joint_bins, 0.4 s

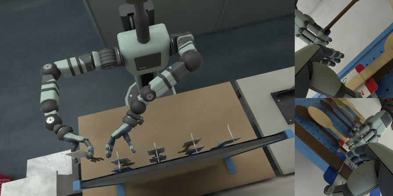R joints 160 79 30 97 9 -30 -165, 579 -368 307, 99 5 -14, -4 100 1, 45, tips 13 8 104, 17 68 105, 3 62 104, -10 65 102. L joints 126 -6 68 81 17 29 -123, 593 -216 304, 99 -6 -13, 6 100 0, 81, tips 12 11 103, 18 -89 104, 3 -89 105, -10 -90 102. Torso joints 620. Base. Camera 722 -81 1044, -42 3 -91, 22 97 -7

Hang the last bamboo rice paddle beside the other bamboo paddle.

128 128 128 128 128 128 128 94 128 128 128 128 128 128 128 128 128 128 128 128 125 125 125 118 124 122 126 255 128 128 128 128 128 128 128 128 128 128 128 128 128 128 128 128
